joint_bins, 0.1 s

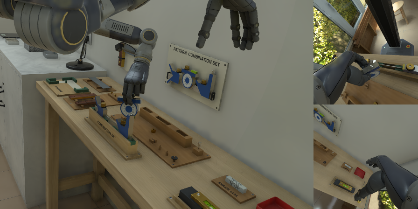R joints -27 107 55 109 -80 -113 -77, 411 -321 442, 0 0 -100, 100 0 0, 96, tips 15 -12 123, 21 106 124, 4 106 125, -13 107 122, -28 104 102. L joints 30 79 -95 65 119 -89 -105, 463 113 146, 1 -2 -100, 74 67 -1, 13, tips 15 -34 124, 24 -61 125, 7 -62 125, -10 -43 56, -22 -42 51. Torso joints 693. Base. Camera -96 -798 534, 56 75 -34, 82 -56 12

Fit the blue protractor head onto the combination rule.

128 128 128 128 128 128 128 255 128 128 128 128 128 128 128 128 128 128 128 128 128 128 128 125 130 123 133 123 116 107 0 128 128 128 128 128 128 128 128 128 128 128 128 128 128 128 128 128 128 128
